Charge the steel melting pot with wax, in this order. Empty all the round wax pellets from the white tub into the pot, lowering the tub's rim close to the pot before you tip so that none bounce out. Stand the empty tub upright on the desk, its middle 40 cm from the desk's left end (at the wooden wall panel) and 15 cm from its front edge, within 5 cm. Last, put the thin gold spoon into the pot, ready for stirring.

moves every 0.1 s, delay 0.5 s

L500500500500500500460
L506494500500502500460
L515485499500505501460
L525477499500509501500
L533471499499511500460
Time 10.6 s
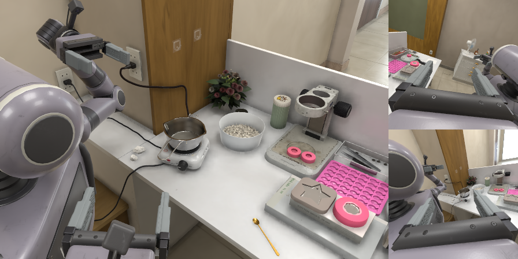C536 R472593331500506600600509499094e471649236 L450580418577507436438485423094e428641480

L542471500497511499487
L547476502495510498500
L551484505493507497500
L552491507492505496500e490487502
L553498509491502496500
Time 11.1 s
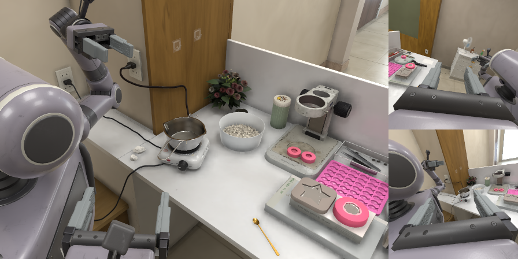C536 R472593331500506600600509499094e471649236 L460571418569507428430484431046e424636482

L553505512489499495500
L552511513488496495500
L551516513488494495500
L549521512489493495500
L547525512489492495500
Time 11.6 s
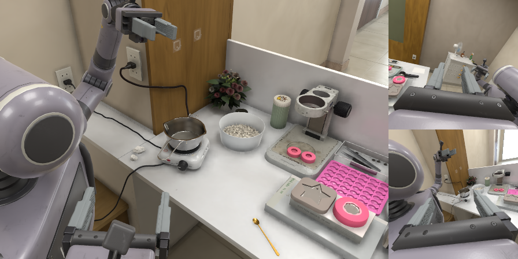C536 R472593331500506600600509499094e471649236 L487564421561495421422480441043e418627484

L546528512489490497500
L544530513490488498500
L542533513491486500500
L541537514492484501500
L536537515494484502500
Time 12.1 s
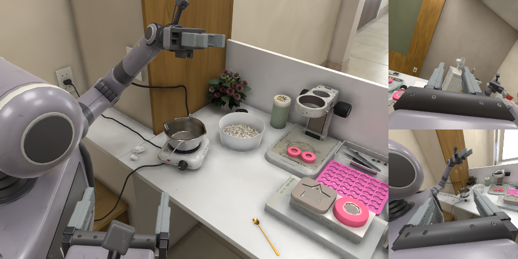C536 R472593331500506600600509499094e471649236 L514574429567474431426475438043e428639481

L530536515495485504500
L525535514496486505500
L521536515498486505500e494470509
L520538520499485506500e498480505
L520542522499484509500e502488502
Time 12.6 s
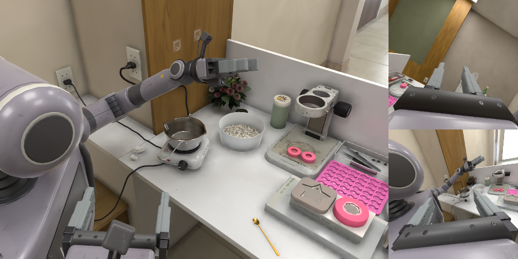C536 R472593331500506600600509499094e471649236 L536592436582465455444465425043e431647478

L519544523500483510500
L516544523502484511500
L514543523502485512500
L512540522502486513500
L511539521503486513500
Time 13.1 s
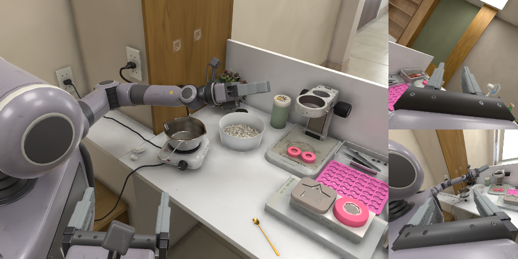C536 R472593331500506600600509499094e471649236 L548612446594473481470456415043e429636481

L509536521504486514500
L507535521504487514500
L505532520504488514500
L504531520504488515500
L502529520505489515500
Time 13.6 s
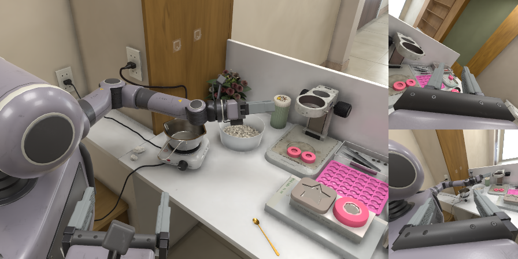C536 R472593331500506600600509499094e471649236 L554634459600494508505457410043e433636480

L500528520505489515500
L499526520505490516500
L498525519505490517500
L496523519504491516500
L495523519504491516500
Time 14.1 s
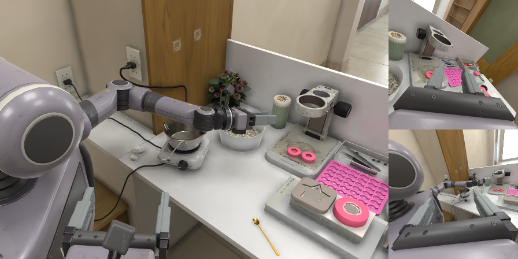C536 R472593331500506600600509499094e471649236 L557651470593519530535469412043e439636478

L494520519504491516500
L493518517504492516500
L493515515504494514500
L494513513503495512500
L496509509502496509500
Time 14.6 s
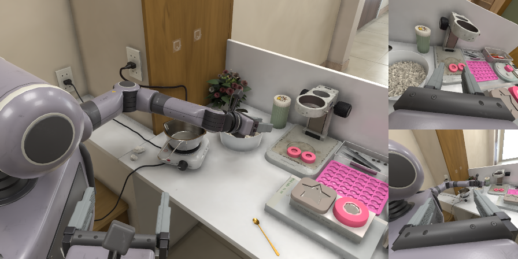C536 R472593331500506600600509499094e471649236 L555665480577542548557489418043e445636476

L497505506501497506500
L498503503
hold
hold
hold
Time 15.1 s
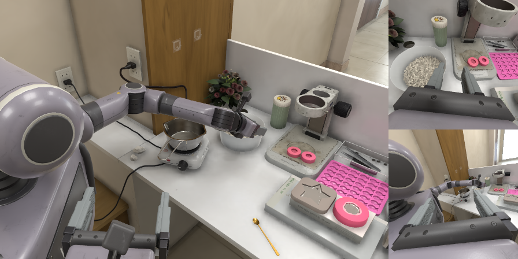C536 R472593331500506600600509499094e471649236 L551672488559556558566508425043e450636473

L502508507
L504517514
L506524518
L507525519
L507524518
L507521514
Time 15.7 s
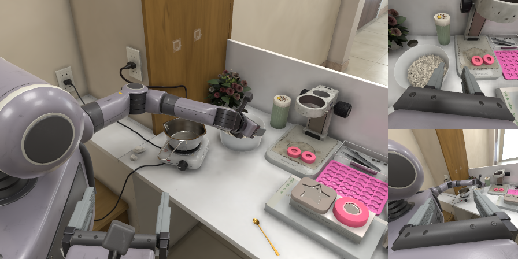C536 R472593331500506600600509499094e471649236 L551673488557557559566510426043e451636473

L507518511
L508516509
L507513507500500501500
L505510504
L502505503
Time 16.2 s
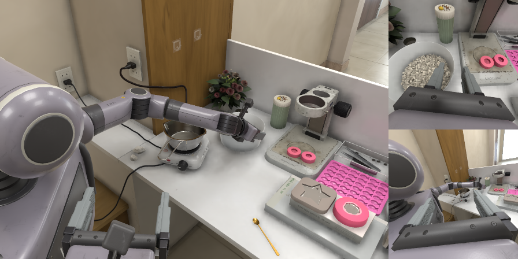C536 R472593331500506600600509499094e471649236 L554685498557557559566510426043e453641470

hold
hold
hold
L500500500500500500460
L500500500500500500460
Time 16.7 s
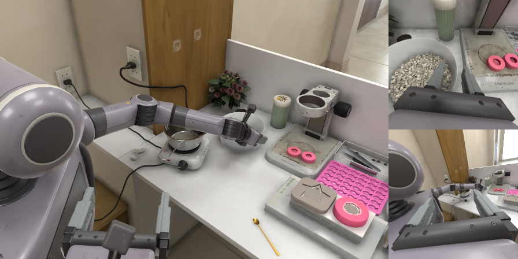C536 R472593331500506600600509499094e471649236 L557692502557557559566511426043e457643467

L500500500500500500460
hold
hold
L500500500500500500475
hold
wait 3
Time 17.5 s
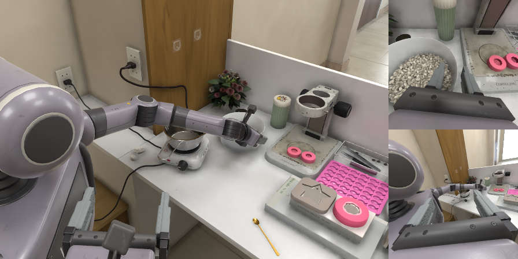C536 R472593331500506600600509499094e471649236 L557692502557557559566511426014e457643467

hold
hold
L500488500
L500475500
L499462499500499498500
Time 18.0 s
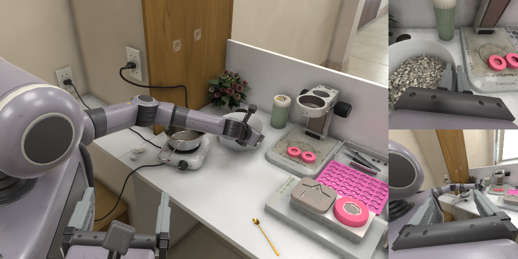C536 R472593331500506600600509499094e471649236 L557692502556558559566511426012e457643467

L497456495500498498500
L494456486497494495500
L491458478495491492500
L489460472493489491500
L488462471492489490500e499488503
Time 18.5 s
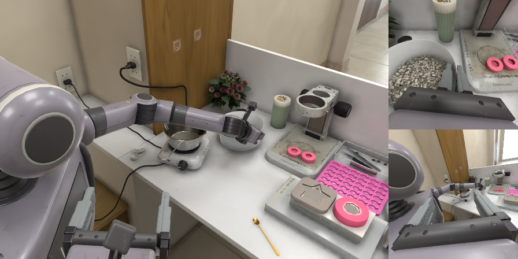C536 R472593331500506600600509499094e471649236 L557686502557558559567510426012e455640469

L488463470492489490500
L487464471492488490500
L487465473492488490500
L486466477492489489500
L484471484492489488500
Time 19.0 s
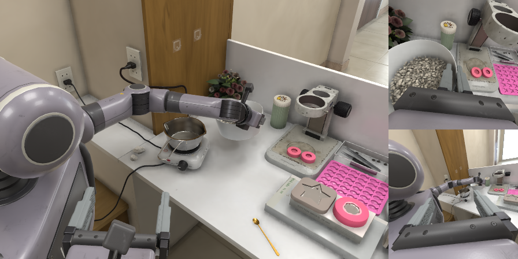C536 R472593331500506600600509499094e471649236 L553665492555556561577495436012e453634472

L482475492493490487500
L480480500493491487500
L478485508494491487500
L477489514494492487500
L478492517495493487500
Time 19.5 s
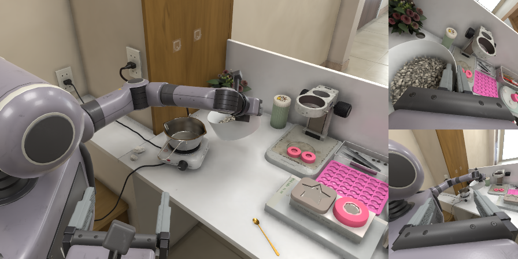C536 R472593331500506600600509499094e471649236 L546647478553555565584470456012e453630472

L481494516496494489500
L485495513497495492500
L489496509498497494500
L492497505499498496500
L496498503
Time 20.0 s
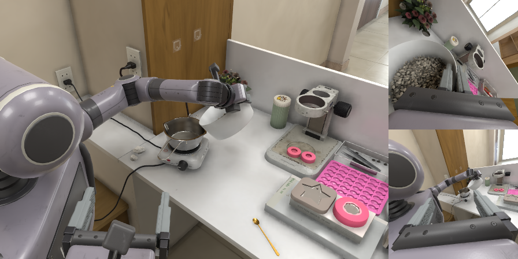C536 R472593331500506600600509499094e471649236 L535638480556549567579445474012e443630478

hold
hold
hold
hold
hold
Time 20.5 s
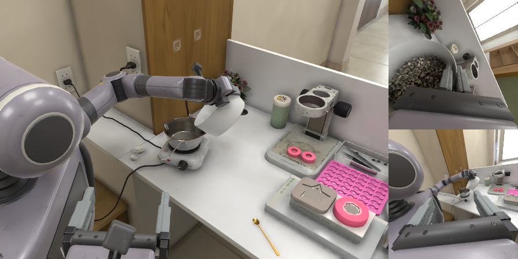C536 R472593331500506600600509499094e471649236 L528636486557544569573434482012e436629480

hold
hold
hold
hold
hold
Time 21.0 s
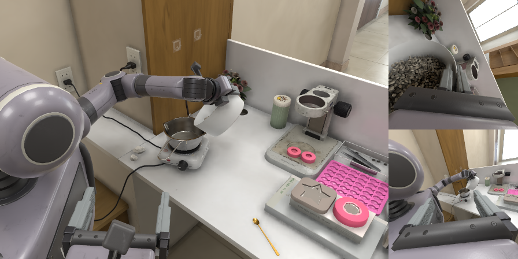C536 R472593331500506600600509499094e471649236 L528636486557544570573434482012e436629480

hold
hold
hold
hold
hold
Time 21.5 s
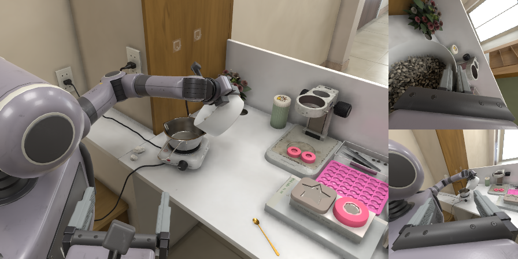C536 R472593331500506600600509499094e471649236 L528636486557544570573434482012e436629480

L494498500498500495500
L488497501496500491500
L483495503495501487500
L481494504495501485500
L481494504496500486500
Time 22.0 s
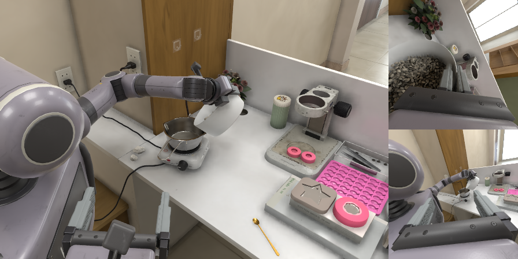C536 R472593331500506600600509499094e471649236 L528636486557544570573434482012e436629480

L482495503496500487500
L484496503497500488500
L485497504497500489500
L487498504497500491500
L489498503497500492500
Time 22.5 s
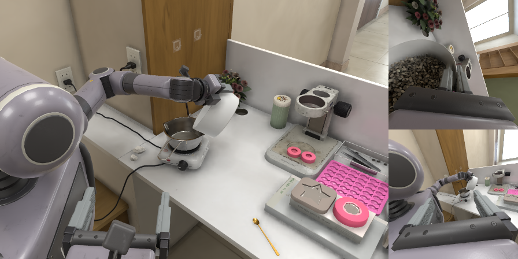C536 R472593331500506600600509499094e471649236 L521634487566535566557419486012e421626483

L490498502498500493500
L490499502498499493500
L490500502498499493500
L490499503498500493500
L490499503498500493500
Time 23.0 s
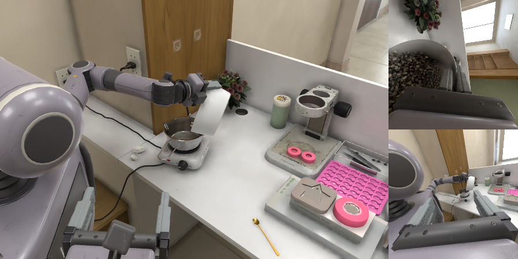C536 R472593331500506600600509499094e471649236 L513632489572524565539409490012e408621484

L490498503498500493500e487497497
L491499502498500493500e486499498
L490498502498500493500
L490498502498500493500
L490499502498500493500
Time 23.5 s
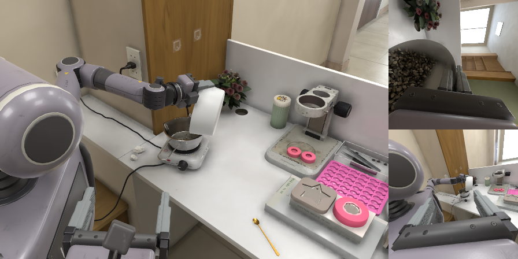C536 R472593331500506600600509499094e471649236 L508632490575517565527404494012e401618482

L490498502498500493500
L490498503498500493500
L490498502498500493500
L490499502498500493500
L490499502498500493500
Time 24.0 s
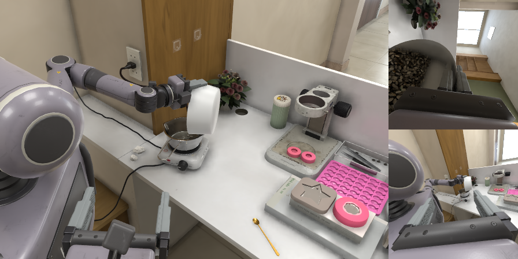C536 R472593331500506600600509499094e471649236 L503631492576509564514401497012e394616481

L490499503498499493500
L491499503498499493500
L491500503498500492500
L490500502498500492500
L490500502498500493500
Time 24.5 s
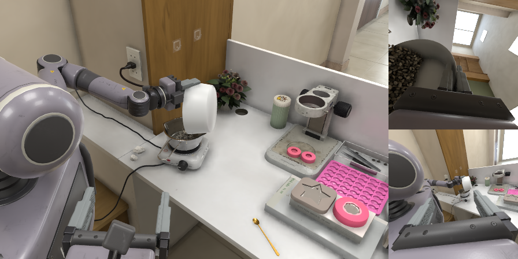C536 R472593331500506600600509499094e471649236 L497631493577501564501400500012e388615479

L490500503498500493500
L491501503498500493500
L491501503498500493500
L491502502498500493500
L490502502498500493500
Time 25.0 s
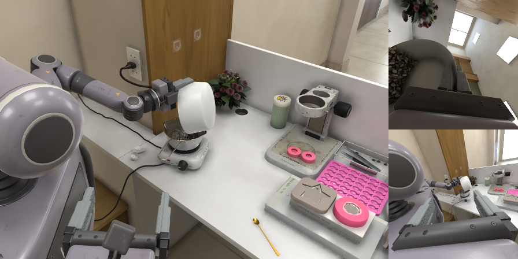C536 R472593331500506600600509499094e471649236 L492631494576492564487401503012e384614477

L490502502498499493500
L490502503498499493500
L491503503498500493500
L491503503498500493500
L491503503498500493500e494506498
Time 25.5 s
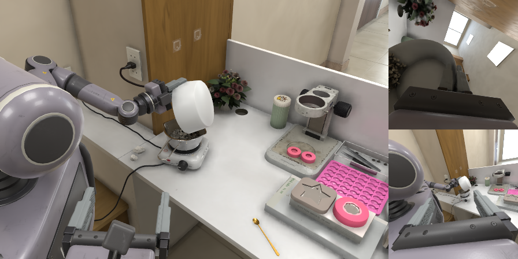C536 R472593331500506600600509499094e471649236 L487632495575484564475403506012e381615476

L491503503498500493500e495507498
L491503503498500493500e497503499
L491503502498500493500
L492503502498500494500
L495502501499500496500
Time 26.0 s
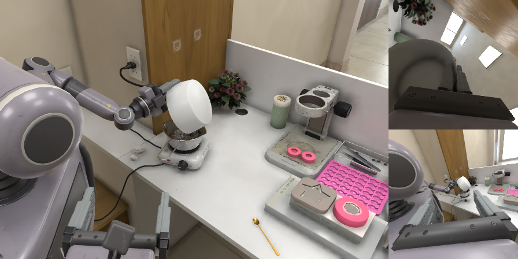C536 R472593331500506600600509499094e471649236 L482633496572477565462408509012e379616475

hold
hold
hold
L509496498501500504500
L518493495503500509500
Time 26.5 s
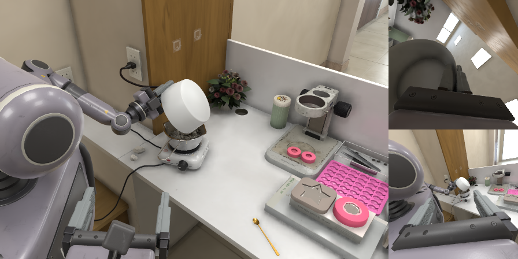C536 R472593331500506600600509499094e471649236 L477635498569471566452413512012e378617474

L526489493504501514500
L530487492505501517500
L532486491505501518500
L533486490505501518500
L533487491506502518500
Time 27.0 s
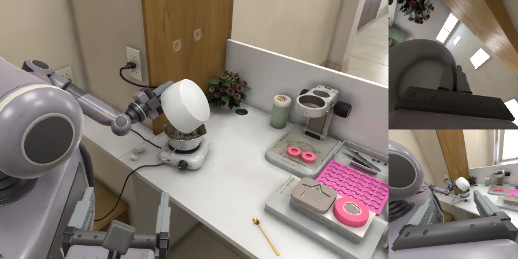C536 R472593331500506600600509499094e471649236 L480634497570472566455412511012e379617475

L532489490506502518500
L530493488506502518500
L528496486507502518500
L527500485507503517500
L525504483507503517500
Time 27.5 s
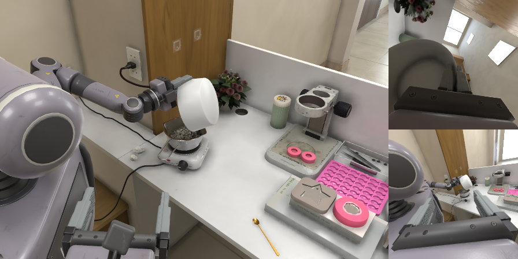C536 R472593331500506600600509499094e471649236 L496627493577491563485401504012e388617479

L524508481508504517500
L523511480508504517500
L521514479508504517500
L520516478508505516500
L520516477508505516500
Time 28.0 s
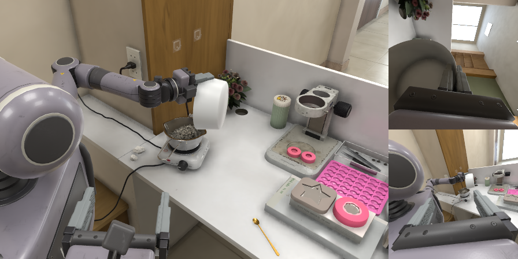C536 R472593331500506600600509499094e471649236 L512625486580510560518402494012e405620483

L520516477508505516500
L519517477508505516500
L518517477509506516500
L516518476509507516500
L515519476509508515500e527502490
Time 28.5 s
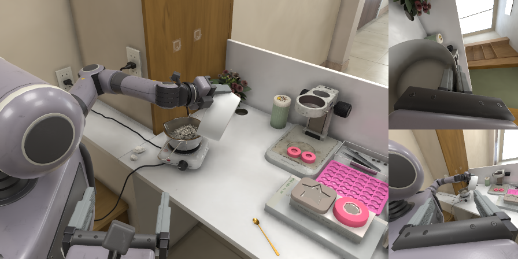C536 R472593331500506600600509499094e471649236 L524632475578528556546414478012e424627483

L512519476509510513500
L510519476510511512500
L507521476510512511500
L505521476509513510500
L502521477509514509500
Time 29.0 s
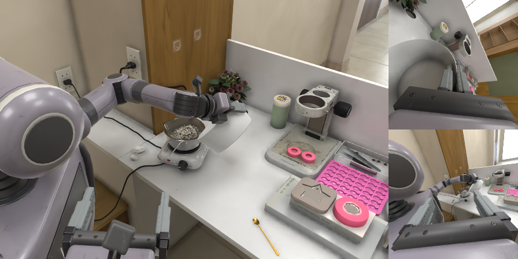C536 R472593331500506600600509499094e471649236 L534642463573543553566436461012e441631478

L500521477509515508500
L498521477508515507500
L496521478508516506500
L495521478508517505500
L494520479508517504500
